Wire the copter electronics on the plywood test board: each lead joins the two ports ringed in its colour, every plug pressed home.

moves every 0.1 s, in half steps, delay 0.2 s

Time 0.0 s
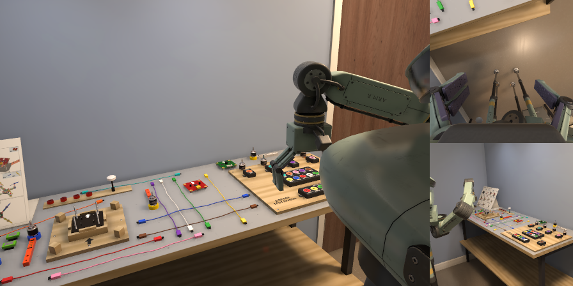C518 R549577404500600500599500511120e631550391

hold
B502499501
B506495503
B511489506
B517483509
B523477512
B529473515
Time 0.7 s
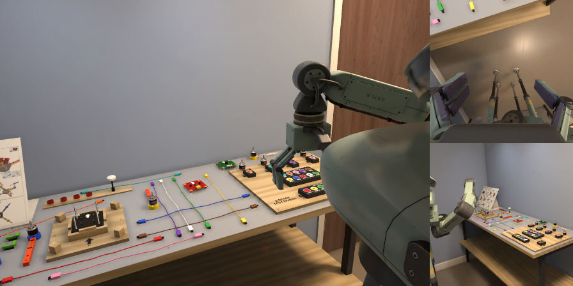C518 R550577407500600500599500513120e633550396

B533469518
B538465521
B541462522
B543460523
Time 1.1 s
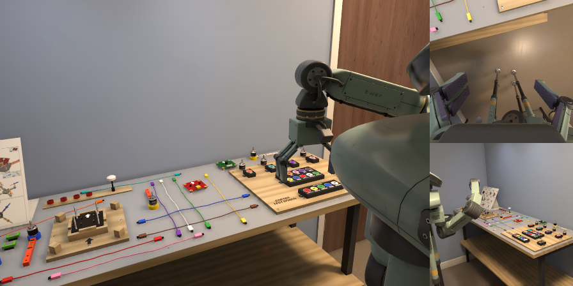C518 R554577419500600500599500517120e638550413

B545458524
B547456525
B547457525
B547457525
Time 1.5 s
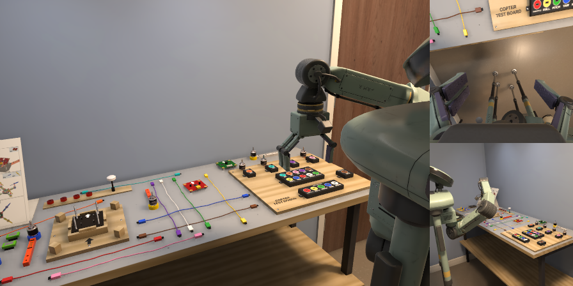C518 R559577437500600500597500524120e644550437

B545458524
B543459523
B540463522
B537466520
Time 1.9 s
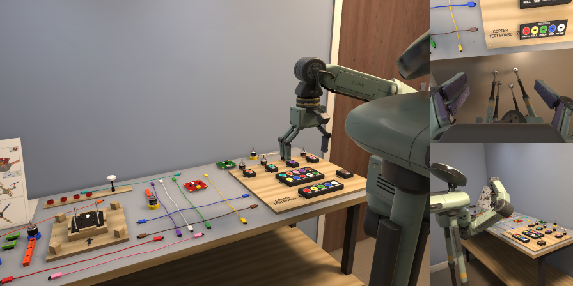C518 R564577457500600500595500531120e648550462

B533469518
B528473515
B522479512
B517484509
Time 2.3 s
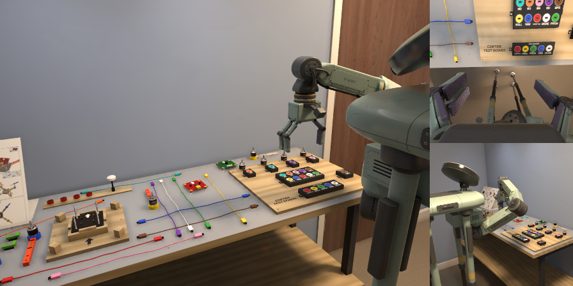C518 R566578473500600500593500536120e650550481

B511490506
B505495503
hold
hold
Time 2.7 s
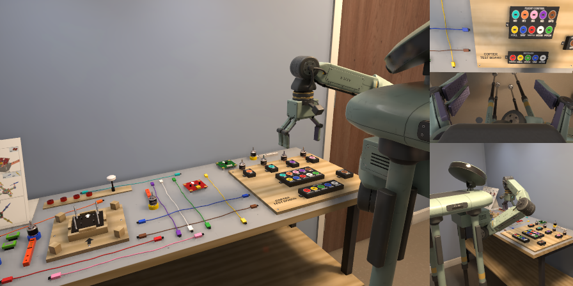C518 R567578479500600500592500538120e650550488

hold
hold
R486506493500492500460
R468514484500484500460
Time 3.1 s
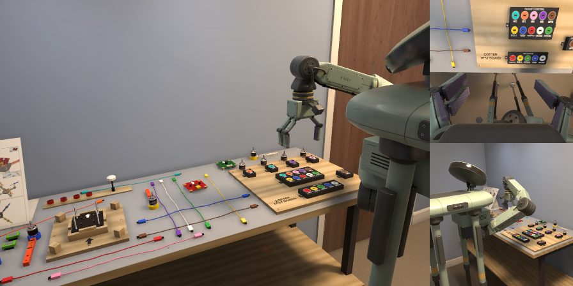C518 R567577479500600500592500538120e650550488

R439526470500472500460
R417534458500460500460
R403540451500452500460e385516556
R395544448500450500460e371522555
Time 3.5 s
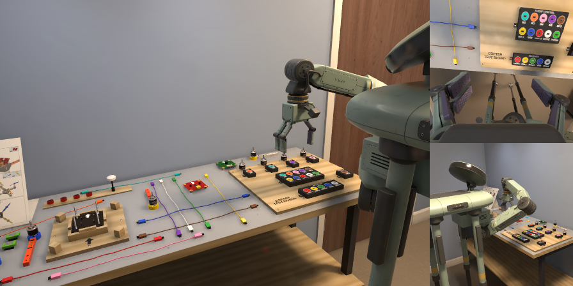C518 R558581475500600500586500551104e639550494

R394544447499450502460e371516540
R396542447499450502460e376508522
R395542446499448502460e375510512
R394544447499448502460e376516503
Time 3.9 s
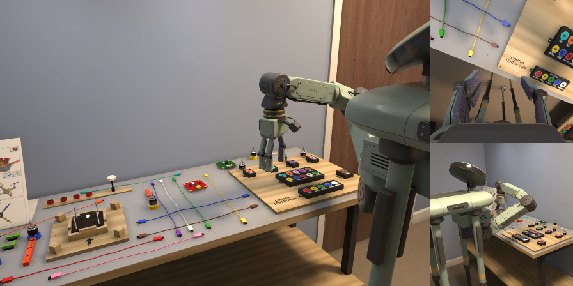C518 R537590464501600500563499578068e612552502

R397542449501450503466
R395544448501450503500
R394544447499448502500
R394544447499448502500
